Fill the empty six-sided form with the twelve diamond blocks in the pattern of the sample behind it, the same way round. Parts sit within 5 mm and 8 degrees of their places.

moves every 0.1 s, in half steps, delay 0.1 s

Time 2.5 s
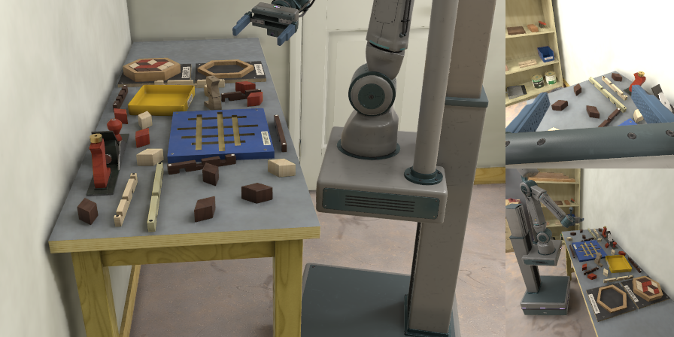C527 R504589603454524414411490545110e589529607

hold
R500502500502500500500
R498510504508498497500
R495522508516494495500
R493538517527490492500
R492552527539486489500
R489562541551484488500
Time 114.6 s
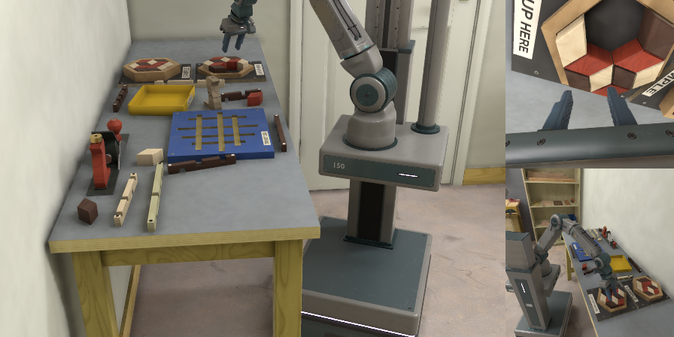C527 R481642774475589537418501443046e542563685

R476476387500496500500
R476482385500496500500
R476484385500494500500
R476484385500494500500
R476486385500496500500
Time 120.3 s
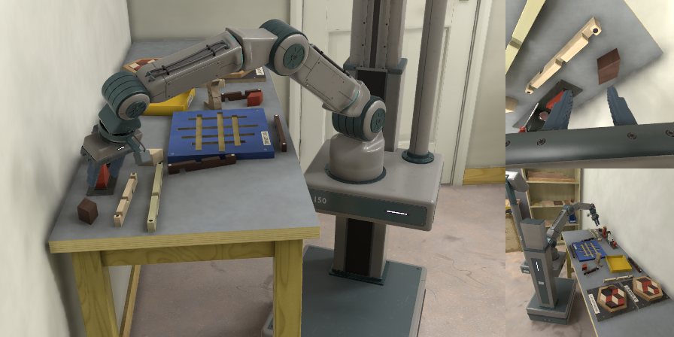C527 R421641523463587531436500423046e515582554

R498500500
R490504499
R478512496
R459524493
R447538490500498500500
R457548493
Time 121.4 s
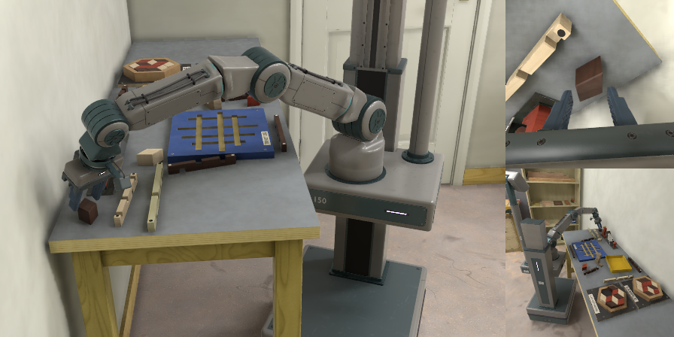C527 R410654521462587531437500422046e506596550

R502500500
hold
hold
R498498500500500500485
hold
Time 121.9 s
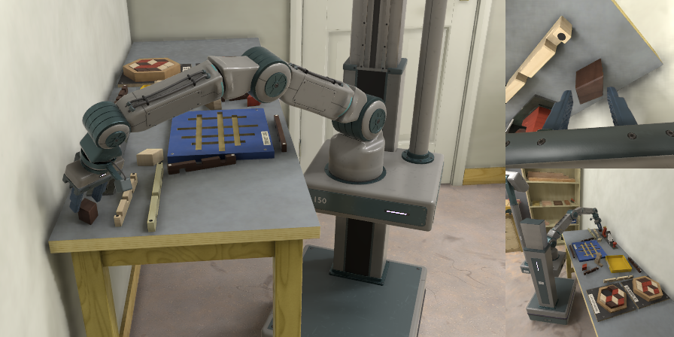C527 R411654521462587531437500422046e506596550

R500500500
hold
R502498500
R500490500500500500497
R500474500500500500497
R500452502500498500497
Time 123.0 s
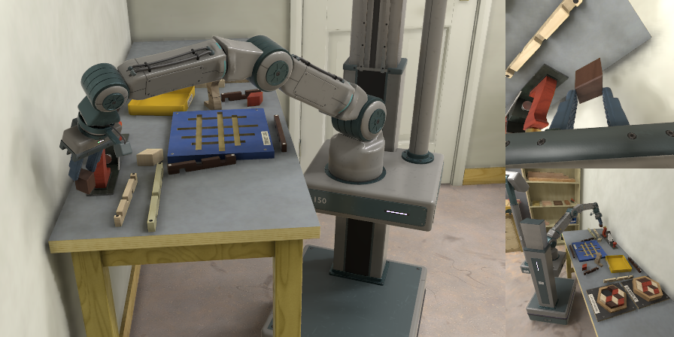C527 R411634524461587529441500419034e508589554

R524428582500492500500
R527444592500492500500
R529468600500492500500
R530486604500492500500
R532498608500490500497
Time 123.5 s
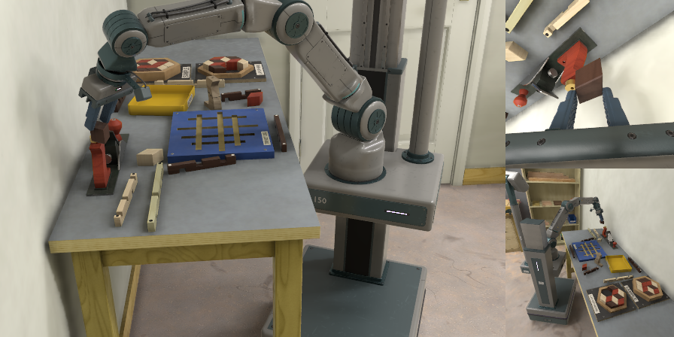C527 R418618546459588525447500415034e520568569

R532500608500490500500
R532500608502492500500
R532502606502492500500
R532504608500492500500
R532502610500492500500
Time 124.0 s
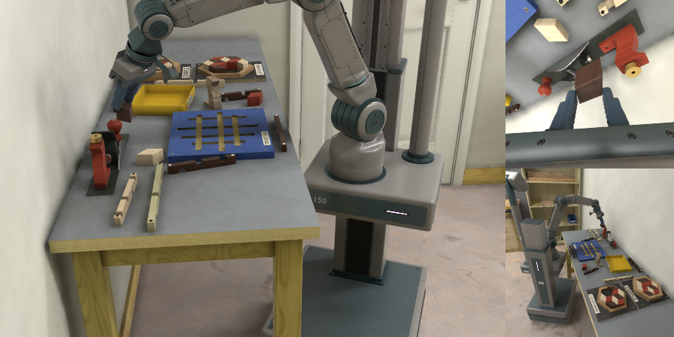C527 R426618574457587522455500411034e534555586

R532502608500490500500
R532504606500490500500
R532504608500492498500
R530504610500492498500
R532504608500492500500
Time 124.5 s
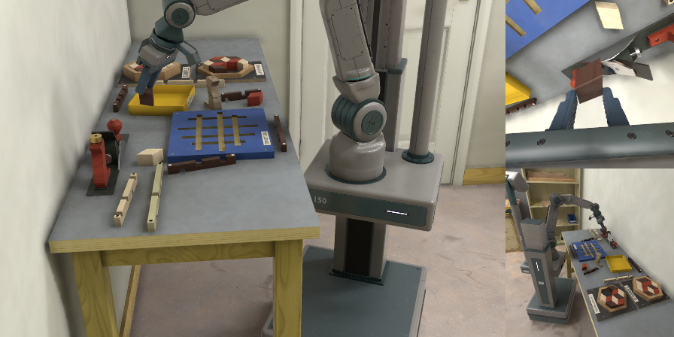C527 R434619602455588518463500407034e545549599

R532502608502492500500
R532502608502492500500
R530504608500490500500
R532504610500490500500
R532504610500492500500
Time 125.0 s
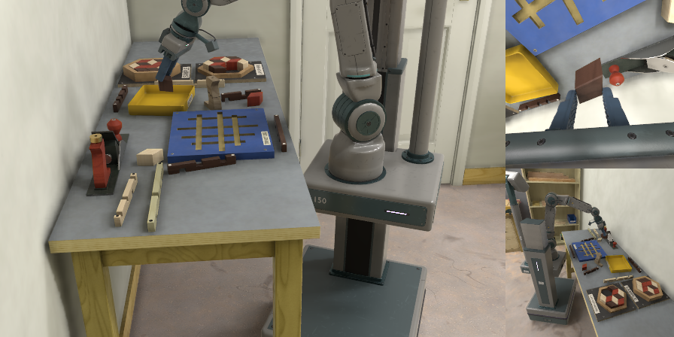C527 R442621631454588514470500405034e552548606

R532504608502492500500
R532504608502492500500
R532504608502490500500
R532504610500490500500
R532504610500490500500
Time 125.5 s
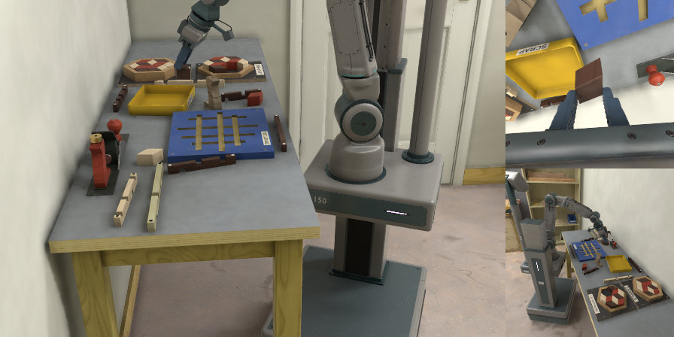C527 R450622659453588510478500402034e551548610

R532506608500492500500
R532506608502492500500
R532506608502490500500e463516549
R532508608500490500500
R532512610500492500500
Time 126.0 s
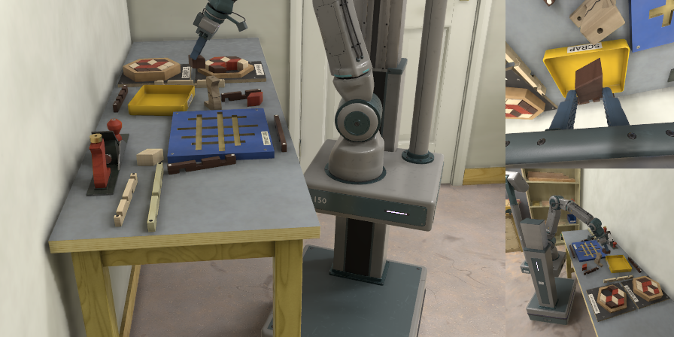C527 R458623687452588507486500401034e542551619

R532516608500492500497
R532518608500492500497
R532518606500490500500
R532520606500490500500
R532522606500492500500
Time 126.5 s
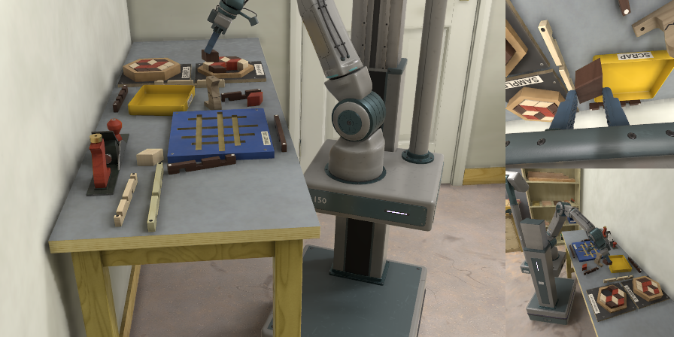C527 R466627716452588502495499400034e532559637

R534524606502492500497
R532526604502492502497
R531528602500492502497
R529534592500492502500
R524536577500494500500
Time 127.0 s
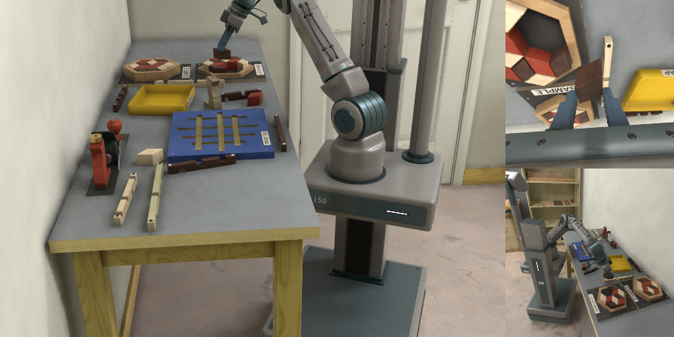C527 R474633743452588498503499400034e528575660

R513532547500496500497
R508526524500498500497
R502514506502500502497
hold
R500498498500500500497
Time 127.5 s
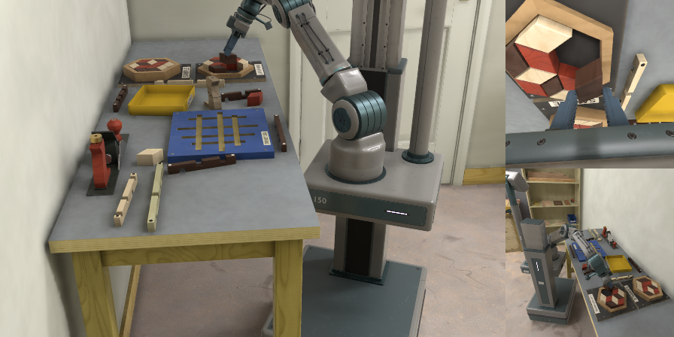C527 R478641755452588497506499400034e529585672

R500498498500500498497
R500500500500500500497
hold
R502504500500500500500
R502506498500500498500
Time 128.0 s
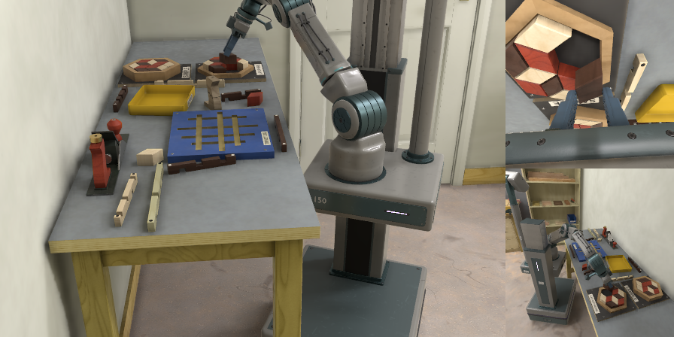C527 R478640754452588497506500400034e529585672

R502506496
R502508496500498498500
R502512496
R500516498
R500518500
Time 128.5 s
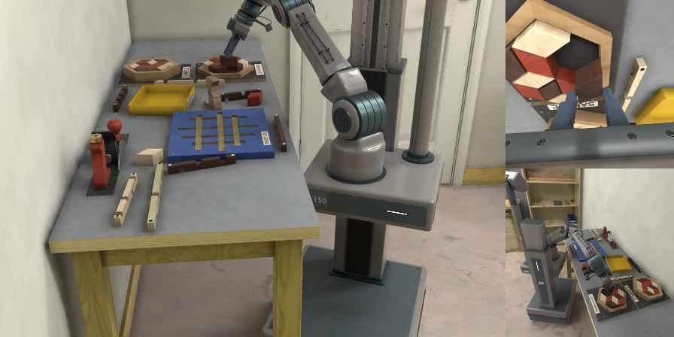C527 R478643754453588496507499400034e528585671

R500520500
R500520500
R500520500
R500520500
R502520500
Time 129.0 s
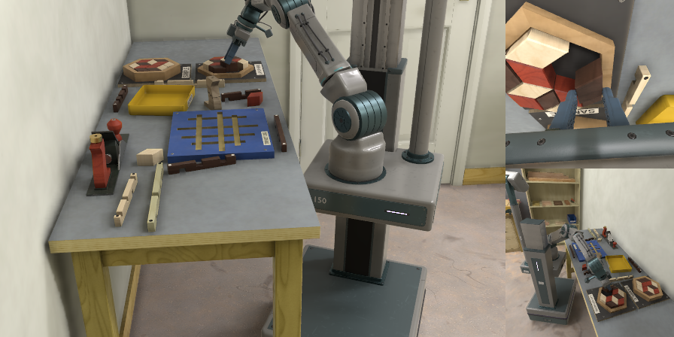C527 R478648754453588496507499400034e528586672

R502514498
R500510500
hold
R500502500
hold
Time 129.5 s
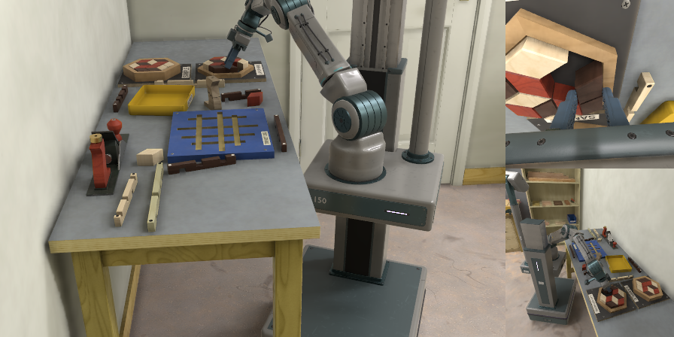C527 R478651754453588496507500400034e527586672

hold
R500500500500500500512
hold
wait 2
R500498500
R500490500
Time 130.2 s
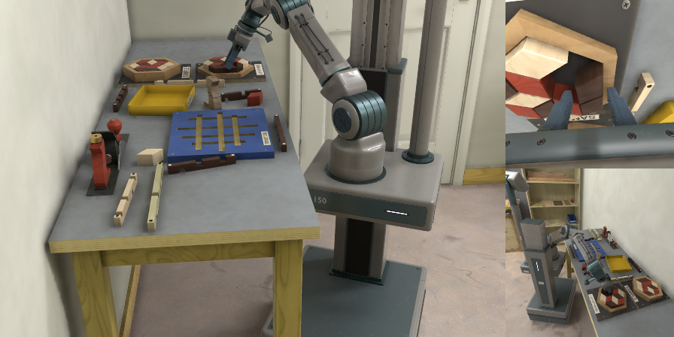C527 R478651754453588496507500400046e527586672

R500478496
R495460482
R489450465500502500500
R481450435
R476458412500502498500
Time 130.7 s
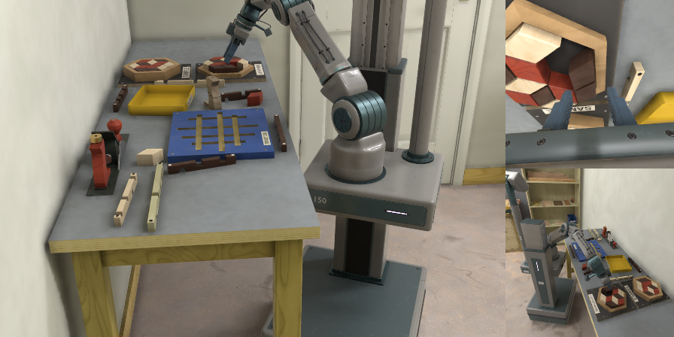C527 R477644750453588497507500400046e528582668

R471466398
R470472396500502498500
R472478396500502500500
R472478394500502500500
R470480394
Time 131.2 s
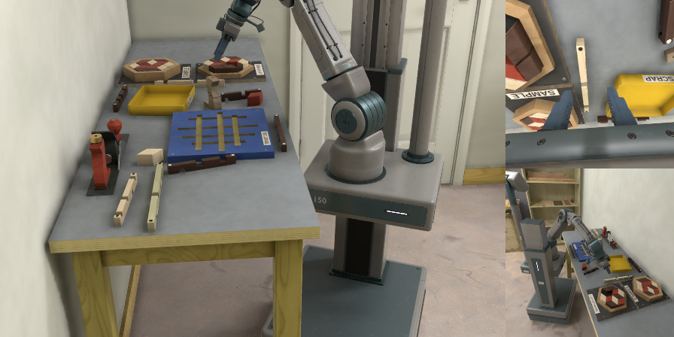C527 R471636725453588498505500400046e529565647

R470480394500502498500
R470482394
R470484394
R470488394500502500500
R470492392
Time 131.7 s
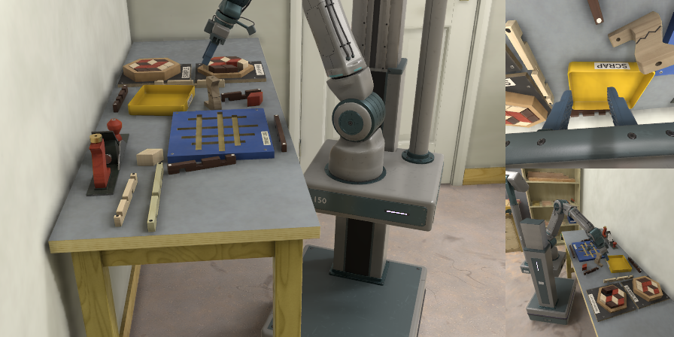C527 R463631697454589499503500400046e537554628

R470496392
R470502392500502498500
R470506394
R470510392
R470512394498502500500
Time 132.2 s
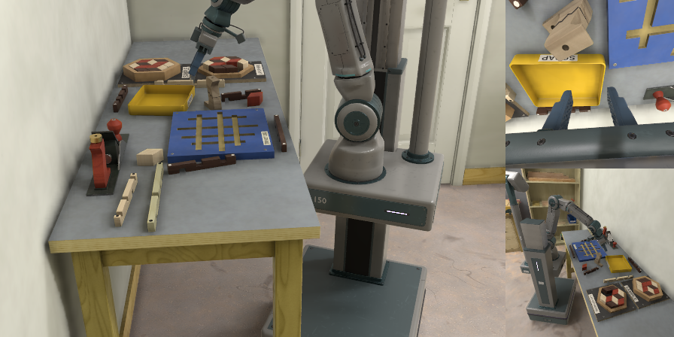C527 R456631669454589500501501400046e546550616

R470512392
R472512394500502500500
R472512394
R472512394500502500500
R470512392
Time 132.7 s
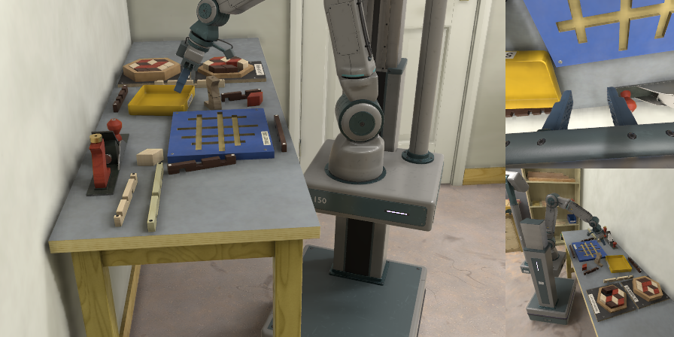C527 R448634641454589501499500400046e550548609

R470514392
R470514394500502500500
R470514394
R472516392498502500500
R472518394498502498500
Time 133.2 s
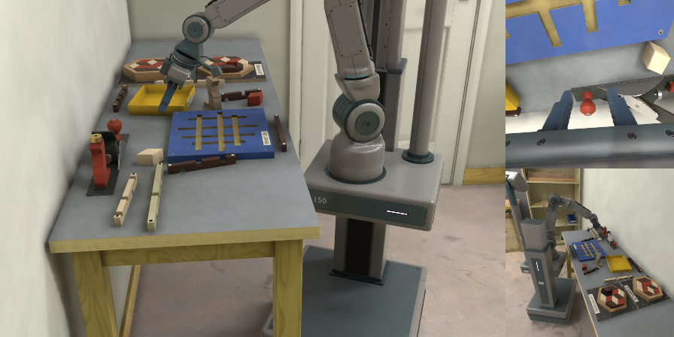C527 R441638613454589502498501400046e547549604

R472520396500502500500
R475526406500502500500
R478528421
R487526453
R494522476
